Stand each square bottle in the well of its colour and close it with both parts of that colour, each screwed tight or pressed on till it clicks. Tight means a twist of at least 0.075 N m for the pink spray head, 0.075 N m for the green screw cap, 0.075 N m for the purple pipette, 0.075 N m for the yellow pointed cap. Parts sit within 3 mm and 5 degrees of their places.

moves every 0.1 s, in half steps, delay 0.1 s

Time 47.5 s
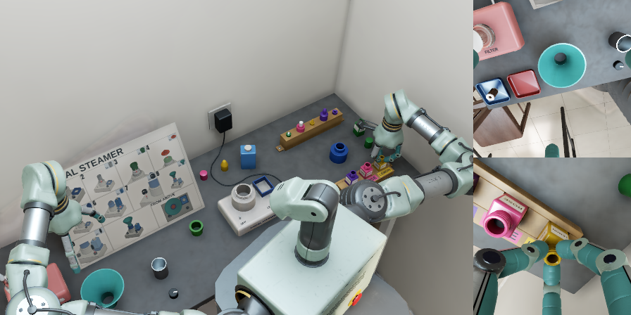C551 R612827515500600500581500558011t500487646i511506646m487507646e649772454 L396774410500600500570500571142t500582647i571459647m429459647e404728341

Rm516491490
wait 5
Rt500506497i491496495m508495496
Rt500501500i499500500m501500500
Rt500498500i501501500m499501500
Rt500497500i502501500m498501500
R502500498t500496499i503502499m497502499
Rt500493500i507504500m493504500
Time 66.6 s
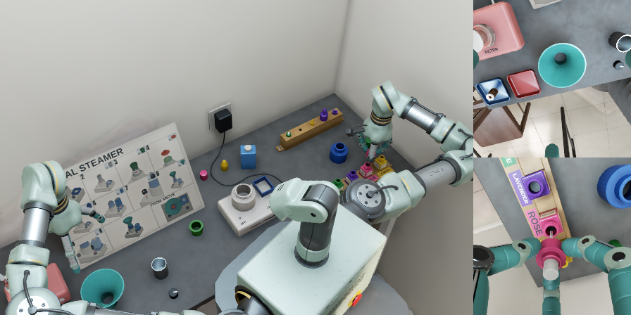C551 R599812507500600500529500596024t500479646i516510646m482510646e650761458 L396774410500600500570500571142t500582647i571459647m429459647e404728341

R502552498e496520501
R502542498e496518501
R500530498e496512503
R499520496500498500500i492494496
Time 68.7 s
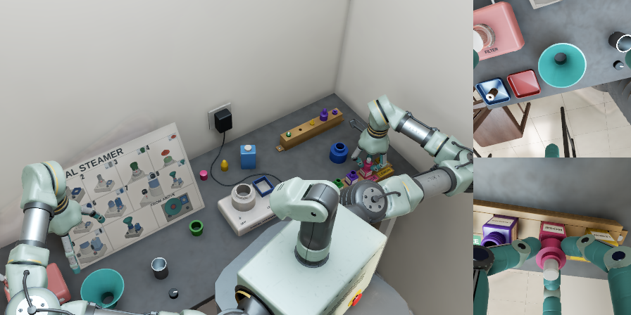C551 R600825507500600500600500498024t500479645i517509646m482510646e648773456 L396774410500600500570500571142t500582647i571459647m429459647e404728341

R499500496500650500500
R500500498500650500500e500500502
R500500498500650500500e498502502
R500500498500650500500e500496502
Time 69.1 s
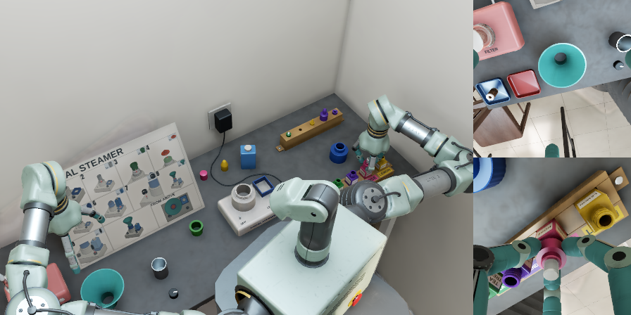C551 R600825507500600500566500425024t500479645i517509646m483510646e648773456 L396774410500600500570500571142t500582647i571459647m429459647e404728341

R500500498500650500500e499496504
R500500498500650500500i490496496m508493496
R500500498500650500500e498502502
R500500498500650500500e498502502
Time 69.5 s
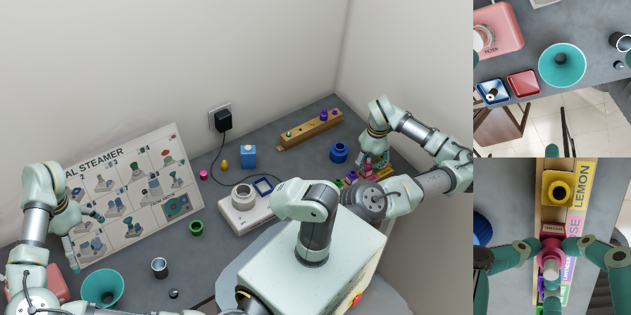C551 R599825507500600500491500400024t500479645i517510646m483510646e648773456 L396775410500600500570500571142t500582647i571459647m429459647e404728341

R502500498500650500500e500496502
R502500498500650500500
R502500498500650500500e498502502
R500500500500650500500e497502505
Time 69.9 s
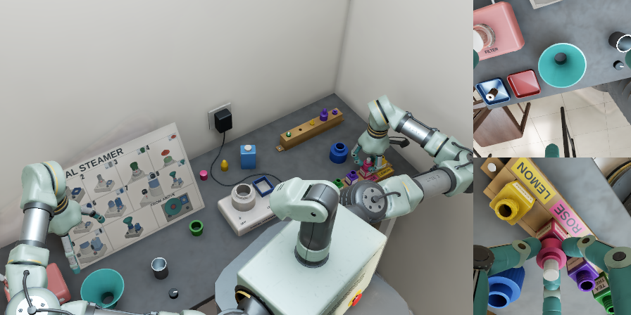C551 R599825507500600500421500439024t500479645i517510646m482510646e648773456 L395775410500600500570500572142t500582647i571459647m429459647e404728341

R502500500500650500500e499494504
R502500500500650498500
R502500498500650498500e498504502
R502500498500646500500
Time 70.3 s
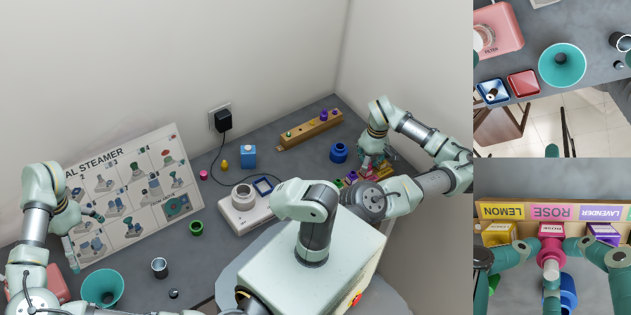C551 R599825507500600500401500516024t500479645i517510646m482510646e648773456 L396774410500600500570500571142t500582647i571459647m429459647e404728341

R502500498500630500500
R502500498500606500500
R502500498500570500500
hold
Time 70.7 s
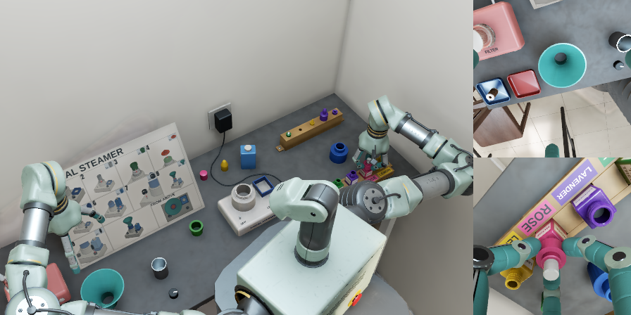C551 R599826507500600500434500575024t500479645i517510646m482510646e647776456 L396774410500600500570500571142t500582647i571459647m429459647e404728341

hold
hold
hold
Rt500505498i493496497m507495497
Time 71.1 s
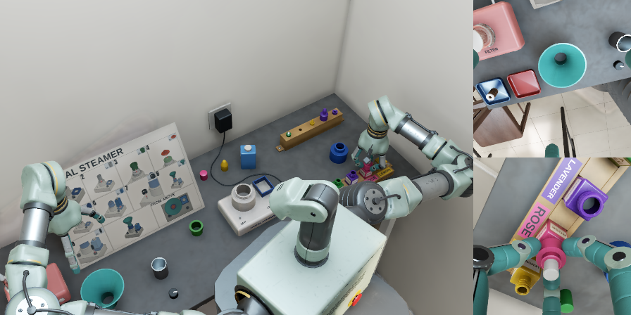C551 R599826507500600500442500581026t500478646i518510646m482510646e647777456 L395774410500600500570500571142t500582647i571459647m429459647e404728341

Rt500502499i498499499m502498499
Rt500499500i501500500m499500500
Rt500498500i502501500m498501500
Rt500498500i502501500m498501500
Ri501501500
R500498498500496500500t500501500
R500496498500476500500t500501500
